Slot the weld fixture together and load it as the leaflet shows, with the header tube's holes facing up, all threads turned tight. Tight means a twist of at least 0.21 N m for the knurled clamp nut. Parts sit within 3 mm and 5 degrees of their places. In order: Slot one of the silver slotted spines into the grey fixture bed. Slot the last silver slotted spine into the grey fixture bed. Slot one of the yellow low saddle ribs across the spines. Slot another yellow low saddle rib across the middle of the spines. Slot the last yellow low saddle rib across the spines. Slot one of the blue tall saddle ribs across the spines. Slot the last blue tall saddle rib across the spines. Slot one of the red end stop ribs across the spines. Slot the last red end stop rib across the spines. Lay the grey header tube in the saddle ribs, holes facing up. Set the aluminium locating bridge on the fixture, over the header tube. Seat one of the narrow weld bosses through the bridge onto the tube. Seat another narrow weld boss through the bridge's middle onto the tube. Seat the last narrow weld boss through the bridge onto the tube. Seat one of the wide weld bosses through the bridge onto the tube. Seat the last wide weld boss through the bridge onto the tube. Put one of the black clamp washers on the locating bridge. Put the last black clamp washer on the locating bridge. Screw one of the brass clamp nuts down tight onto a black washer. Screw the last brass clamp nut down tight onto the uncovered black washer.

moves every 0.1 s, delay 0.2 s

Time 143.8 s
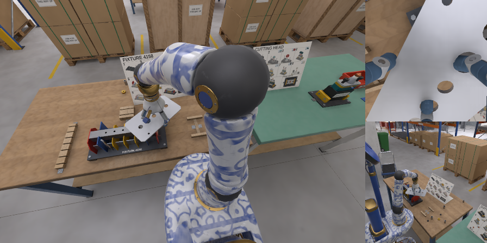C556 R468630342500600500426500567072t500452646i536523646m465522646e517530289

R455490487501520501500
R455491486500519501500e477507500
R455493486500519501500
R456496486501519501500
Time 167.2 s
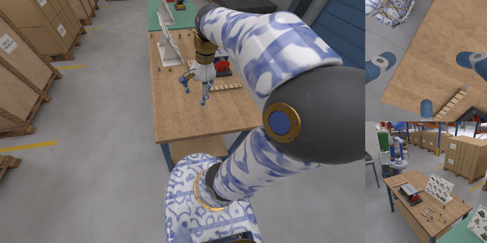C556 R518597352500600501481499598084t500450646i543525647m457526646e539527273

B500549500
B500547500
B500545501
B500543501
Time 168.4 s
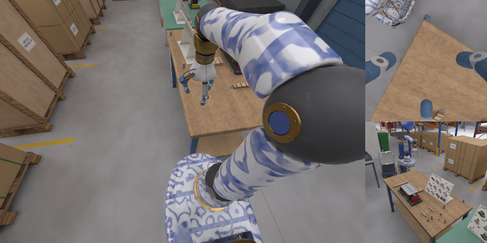C556 R518597352500600501481499598084t500450646i543525647m457526646e538527273

B500512500
B500509500
hold
B500502499
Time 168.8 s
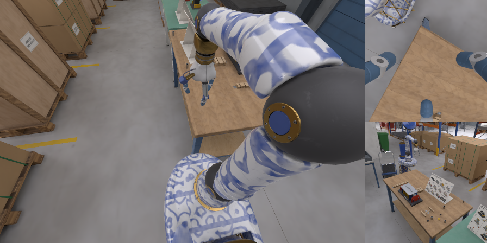C556 R518597352500600501481499598084t500450646i543525647m457526646e537526273

B500504494
B500508487
B500513480
B500517473
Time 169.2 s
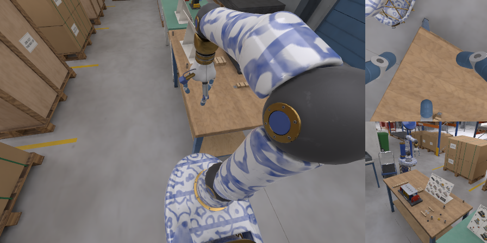C556 R518597352500600501481499598084t500450646i543525647m457526646e537527273

B501521466
B501525459
B501530453
B501534447
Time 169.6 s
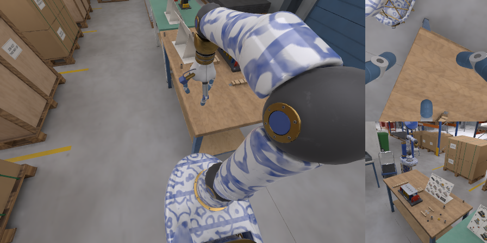C556 R518597352500600501481499598084t500450646i543525647m457526646e538527273

B502537441
B503540436
B503544432
B503547427
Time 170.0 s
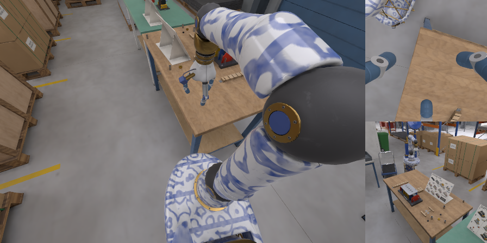C556 R518597352500600501481499598084t500450646i543525647m457526646e538527273

B503549423
B504550420
B504552417
B504554415
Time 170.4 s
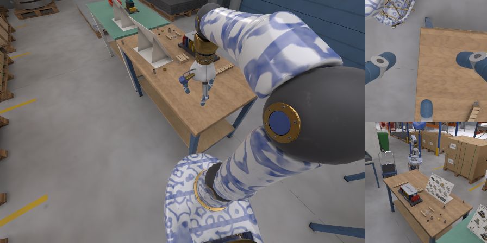C556 R518597352500600501481499598084t500450646i543525647m457526646e539527274

B504555413
B504556412
B505556412
B505556412
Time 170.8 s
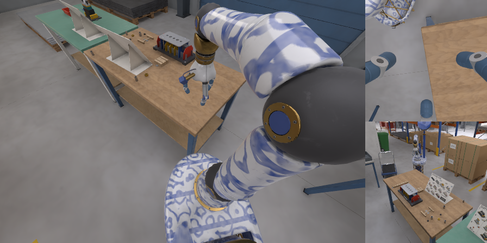C556 R518596352500600501481499598084t500450646i543525647m457526646e539526274

B504555413
B504554414
B504553416
B504552418
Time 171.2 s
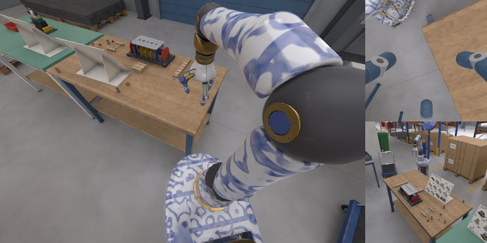C556 R518597352500600501481499598084t500450646i543525647m457526646e539526274

B504550421
B503548425
B503545429
B502542433
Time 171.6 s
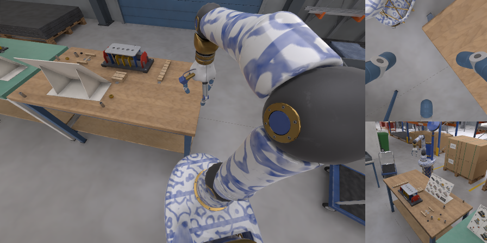C556 R518597352500600501481499598084t500450646i543525647m457526646e539527274

B502539438
B502536444
B502532450
B501528456
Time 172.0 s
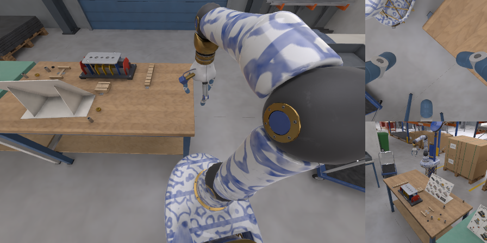C556 R518597352500600501481499598084t500450646i543525647m457526646e538526273

B501524462
B501520469
B500515476
B500511483
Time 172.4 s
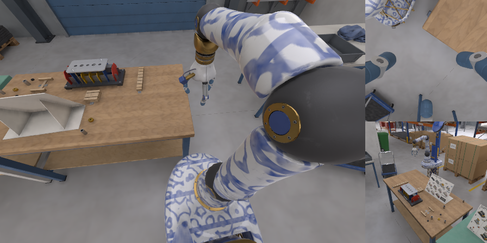C556 R518596352500600501481499598084t500450646i543525647m457526646e538526273

B500506490
B500503496
B500504500
B501509501
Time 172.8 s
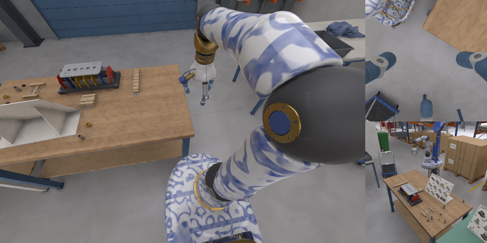C556 R518597352500600501481499598084t500450646i543525647m457526646e537526273

B501516501
B502522500
B502527500
B502532500
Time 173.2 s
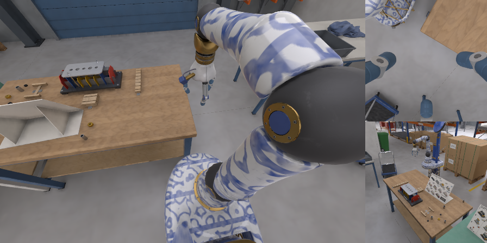C556 R518597352500600501481499598084t500450646i543525647m457526646e538527273

B503537500
B503541500
B503545500
B504549500
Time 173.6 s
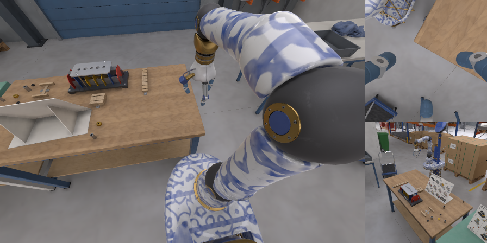C556 R518596352500600501481499598084t500450646i543525647m457526646e539527273

B504553500
B504555500
B504557500
B505558500
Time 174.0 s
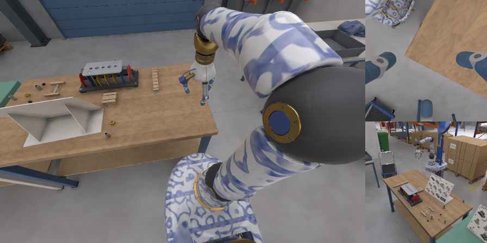C556 R518597352500600501481499598084t500450646i543525647m457526646e539527273

B505559499
B504559500
B504558500
B504556500
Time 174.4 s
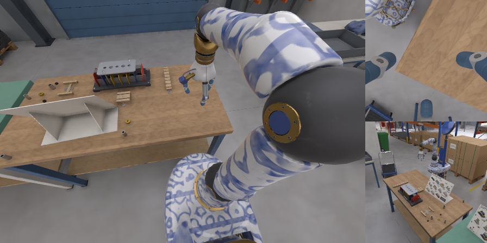C556 R518597352500600501481499598084t500450646i543525647m457526646e540526273

B504554500
B504553500
B504550500
B503546500
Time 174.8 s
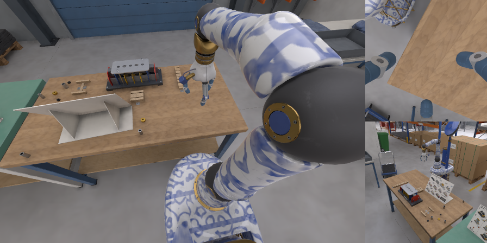C556 R518597352500600501481499598084t500450646i543525647m457526646e539527273

B503541500
B503537500
B503532500
B502527500
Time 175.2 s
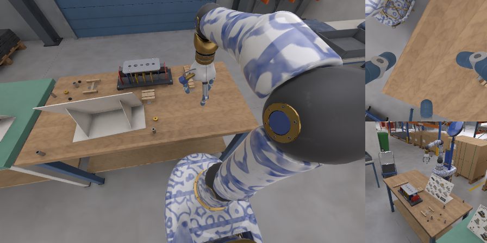C556 R518596352500600501481499598084t500450646i543525647m457526646e539526273

B501521500
B501516500
B501510500
hold
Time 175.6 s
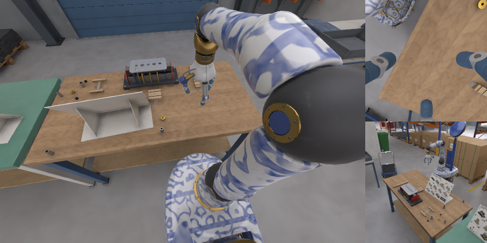C556 R518597352500600501481499598084t500450646i543525647m457526646e538526273

hold
hold
B501503500
B502511500
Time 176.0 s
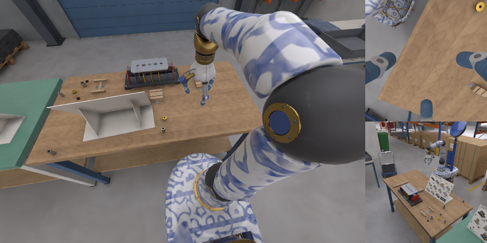C556 R518597352500600501481499598084t500450646i543525647m457526646e536527273

B504521499
B507531499
B509540499
B510548499
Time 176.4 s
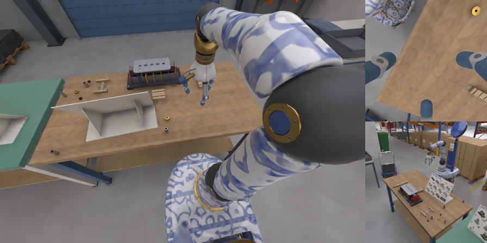C556 R518597352500600501481499598084t500450646i543525647m457526646e538527273

B511553499
B512556499
B513556499
B512555499
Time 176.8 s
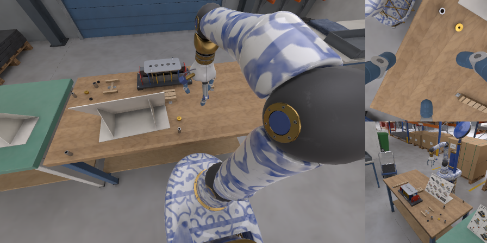C556 R518597352500600501481499598084t500450646i543525647m457526646e540526273

B511551499
B510545499
B508536499
B506527499
